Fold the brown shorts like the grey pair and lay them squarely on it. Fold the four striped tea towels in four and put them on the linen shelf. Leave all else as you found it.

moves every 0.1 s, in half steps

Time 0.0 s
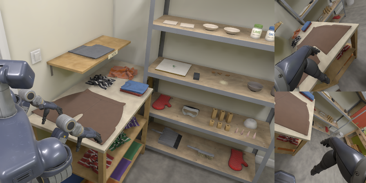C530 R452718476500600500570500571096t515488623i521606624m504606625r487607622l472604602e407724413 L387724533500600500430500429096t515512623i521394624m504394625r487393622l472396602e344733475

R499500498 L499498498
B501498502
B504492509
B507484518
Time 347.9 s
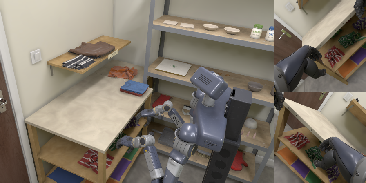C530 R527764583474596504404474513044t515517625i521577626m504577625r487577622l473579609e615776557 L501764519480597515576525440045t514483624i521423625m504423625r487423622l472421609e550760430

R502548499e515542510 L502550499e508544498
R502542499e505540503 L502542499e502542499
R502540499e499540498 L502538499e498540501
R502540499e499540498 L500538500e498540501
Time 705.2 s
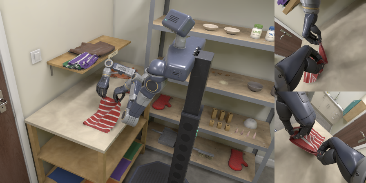C530 R455728618499600495472494404000t515542622i521556624m504556624r487553622l472555610e531698629 L483728607495600501598505482001t515462623i521445625m504446625r487450622l472449609e506709529

R502460499e498460501 L501460498e500460500
R502460499e498460501 L501460498e500460500
R501460498e498460501 L502462499e500460500
R501460498e498460501 L502460499e498460501
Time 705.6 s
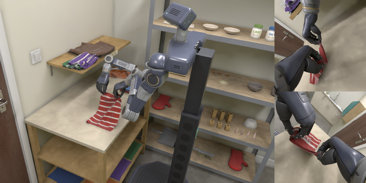C530 R455720618499600495472494404000t516542622i521556624m504556624r487553622l472555610e531690629 L483719606495600501598505482001t515462623i521445625m504446625r487450622l472449609e506700529

R502460499e498460501 L502462499e498460501
R502462499e500460500 L501462498e500460500
R502460499e500460500 L501460498e500460500
R504460499e500460500 L502460499e500460500
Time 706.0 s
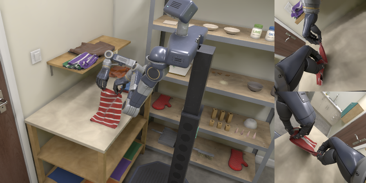C530 R455711618499600495472494404000t516542622i521556624m504556624r487553622l472555610e531681629 L483711606495600501598505482001t515462623i521445625m504446625r487450622l472449609e506692529

R502458499e498458501 L502458499e498458501
R502460499e498458501 L502460499e500458500
R501460498e498458501 L502460499e500460500
R501460498e498460501 L503460497e498460501
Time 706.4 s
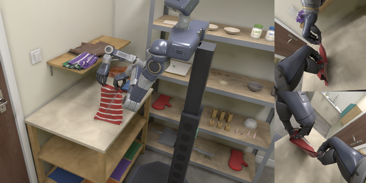C530 R455702618499600495472494404000t516542622i521556624m504556624r487553622l472555610e531672629 L483702606495600501598505482001t515462623i521445625m504446625r487450622l472449609e506683529

R502460499e498460501 L501460498e498460501
R502460499e498460501 L502460499e500460500
R502460499e500460500 L502460499e500460500
R504460499e501460502 L502462499e500460500
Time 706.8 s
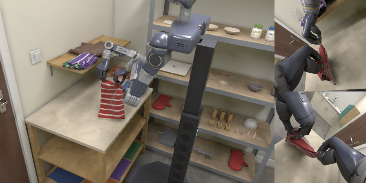C530 R455693618499600495472494404000t516542622i521556624m504556624r487553622l472555610e531663629 L483693606495600501598505482001t515462623i521445625m504446625r487450622l472449609e506674529

R504458499e499458502 L502460499e498460501
R501458498e498458501 L503458497e498460501
R501464498e498460501 L501462498e499460498
R502472499e500460500 L502472499e503462495
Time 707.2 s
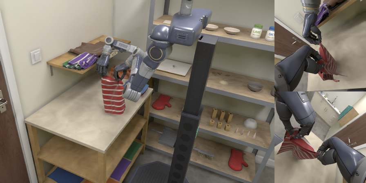C530 R455685618499600495473494404000t516542622i521556624m504556624r487553622l472555610e531655629 L483685606495600501598505482001t515462623i521445625m504446625r487450622l472449609e506665528

R502482499e500472500 L502482499e503474497
Re500488500 Le500488500
hold
R502496499
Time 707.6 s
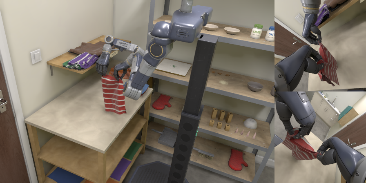C530 R455684618499600495472494404000t516542622i521556624m504556624r487553622l472555610e531651629 L483684606495600501598505482001t515462623i521445625m504446625r487450622l472449609e507662528

hold
hold
hold
hold
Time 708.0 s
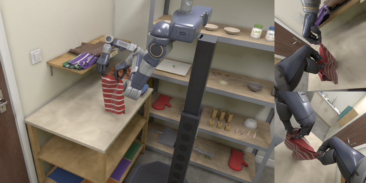C530 R455684618499600495472494404000t516542622i521556624m504556624r487553622l472555610e531651629 L483684606495600501598505482001t515462623i521445625m504446625r487450622l472449609e507662528

hold
hold
hold
hold
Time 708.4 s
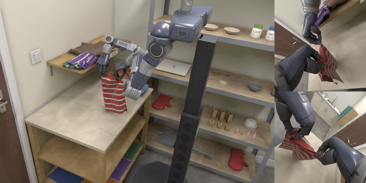C530 R455684618499600495472494404000t516542622i521556624m504556624r487553622l472555610e531651629 L483684607495600501598505482001t515462623i521445625m504446625r487450622l472449609e507662528

hold
hold
hold
hold
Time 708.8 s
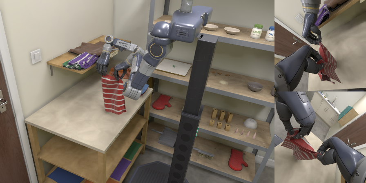C530 R455684618499600495472494404000t516542622i521556624m504556624r487553622l472555610e531651629 L483684606495600501598505482001t515462623i521445625m504446625r487450622l472449609e507662528

hold
hold
hold
hold
